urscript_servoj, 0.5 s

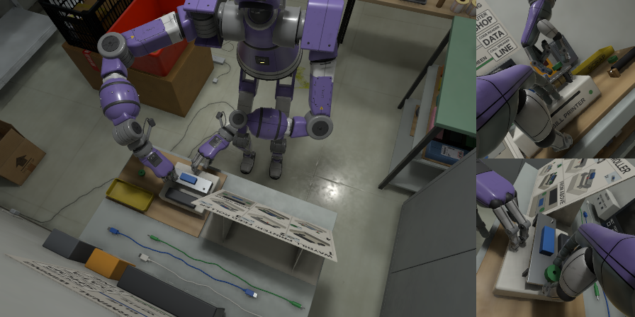R joints 109 62 -97 92 110 -47 -42, 527 -241 109, 0 -1 -100, 48 88 -1, 19, tips 16 23 124, 15 71 125, 7 44 66, -10 41 59. L joints 60 14 -79 108 -22 -61 65, 446 -152 52, 45 -27 -85, -73 44 -52, 60, tips 15 -9 124, 24 -85 126, 6 -84 126, -10 -40 66. Torso joints 431. Base. Camera 887 151 1086, -43 -15 -89, -22 97 -6
servoj([1.9001, 1.0854, -1.6866, 1.6082, 1.9190, -0.8281, -0.7383]) # right
rq_move(204) # right
set_thumb([0.016, 0.023, 0.124]) # right
set_index([0.015, 0.071, 0.125]) # right
set_middle([0.007, 0.044, 0.066]) # right
set_ring([-0.010, 0.041, 0.059]) # right
servoj([1.0498, 0.2527, -1.3859, 1.8927, -0.3840, -1.0587, 1.1388]) # left
rq_move(95) # left
set_thumb([0.015, -0.009, 0.124]) # left
set_index([0.024, -0.085, 0.126]) # left
set_middle([0.006, -0.084, 0.126]) # left
set_ring([-0.010, -0.040, 0.066]) # left
set_torso([0.431])
set_base([0.000, 0.000, 0.0000])

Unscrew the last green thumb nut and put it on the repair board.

servoj([1.9772, 1.1433, -1.8131, 1.9147, 1.0674, -0.7614, 0.6534]) # right
rq_move(206) # right
set_thumb([0.015, 0.023, 0.124]) # right
set_middle([0.007, 0.044, 0.073]) # right
set_ring([-0.010, 0.040, 0.066]) # right
servoj([1.0495, 0.2510, -1.3882, 1.8770, -0.3637, -1.0587, 1.1364]) # left
rq_move(134) # left
set_middle([0.005, -0.075, 0.125]) # left
set_ring([-0.010, -0.041, 0.066]) # left
